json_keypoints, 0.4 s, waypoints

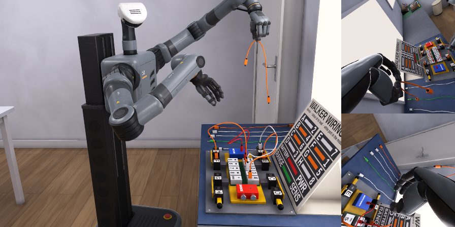R 439 -88 269, 57 -5 -82, 8 100 -1, 30, tips 17 23 123, 26 70 124, 6 70 125, -15 70 121. L 603 170 484, 1 0 -100, -53 85 0, 0, tips 18 -39 108, 24 -50 110, 6 -45 63, -14 -42 56. Base. Camera 610 -1358 623, -26 92 -30, 97 26 -5
{"right": {"points": [369.8, -81.5, 367.0, 436.6, -112.9, 269.1, 440.6, -62.8, 268.7], "thumb": [16.7, 23.3, 123.4], "index": [25.6, 70.0, 124.4], "middle": [5.6, 70.3, 124.6], "ring": [-14.6, 70.1, 121.2]}, "left": {"points": [602.8, 169.8, 604.1, 598.1, 178.9, 484.1, 608.7, 161.9, 484.1], "thumb": [17.5, -38.6, 108.0], "index": [24.2, -50.2, 109.5], "middle": [5.6, -45.0, 63.3], "ring": [-13.5, -42.4, 56.1]}, "base": [0.0, 0.0, 0.000]}

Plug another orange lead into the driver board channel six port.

{"right": {"points": [407.3, -8.3, 355.7, 484.2, -50.7, 270.1, 485.1, -1.5, 261.2], "thumb": [16.7, 23.6, 123.4], "index": [25.7, 69.9, 125.3], "middle": [5.6, 70.3, 124.5], "ring": [-14.7, 70.1, 121.2]}, "left": {"points": [552.7, 41.3, 604.7, 548.1, 49.5, 484.6, 558.8, 32.1, 484.8], "thumb": [18.6, -49.7, 102.2], "index": [23.3, -39.3, 101.8], "middle": [5.6, -44.5, 63.7], "ring": [-13.4, -42.3, 56.4]}}
